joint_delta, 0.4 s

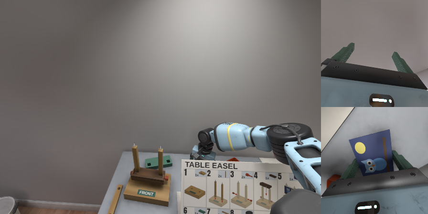R joints 89 53 -111 68 103 -62 66, 480 -434 21, -8 12 -99, 82 58 0, 94. L joints 105 31 -19 85 53 -78 50, 580 284 776, 93 -37 -4, 26 70 -66, 110. Torso joints 502. Base. Camera 119 -38 656, 81 -36 -46, -41 -91 0

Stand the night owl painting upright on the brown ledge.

R602552492588493423541497 L497500500501500501500500 T501
